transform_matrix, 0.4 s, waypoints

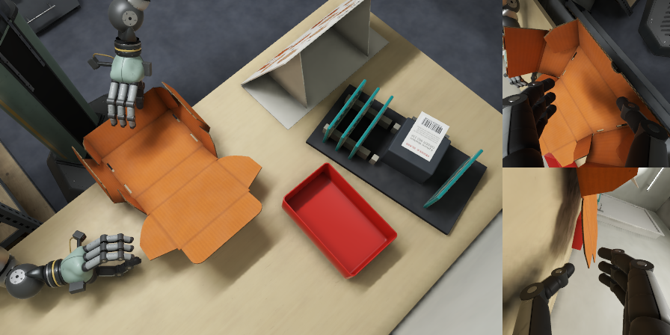R 430 -489 887, 91 42 -1, -15 33 93, 36, tips 0 -27 145, 23 26 147, 0 26 146, -23 27 146. L 339 -146 914, 2 -63 -78, -3 77 -63, 94, tips 0 57 145, 23 -55 147, 0 -55 147, -23 -55 147. Base. Camera 734 -577 1838, -7 34 -94, 98 19 -1
right matrix: -0.395 -0.148 0.907 0.430 0.843 0.333 0.422 -0.489 -0.364 0.931 -0.007 0.887; gripper: 0.036; thumb: 0.000 -0.027 0.145; index: 0.023 0.026 0.147; middle: 0.000 0.026 0.146; ring: -0.023 0.027 0.146
left matrix: -0.999 -0.028 0.023 0.339 -0.037 0.775 -0.631 -0.146 0.000 -0.632 -0.775 0.914; gripper: 0.094; thumb: 0.000 0.057 0.145; index: 0.023 -0.055 0.147; middle: 0.000 -0.055 0.147; ring: -0.023 -0.055 0.147
base: 0.000 0.000 0.000

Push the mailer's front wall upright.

right matrix: -0.396 -0.147 0.906 0.476 0.843 0.333 0.422 -0.464 -0.364 0.931 -0.008 0.893; gripper: 0.028; thumb: 0.000 -0.020 0.144; index: 0.023 0.022 0.147; middle: 0.000 0.023 0.146; ring: -0.023 0.023 0.146
left matrix: -0.999 -0.028 0.023 0.339 -0.037 0.774 -0.632 -0.146 0.000 -0.632 -0.775 0.914; gripper: 0.095; thumb: 0.000 0.056 0.145
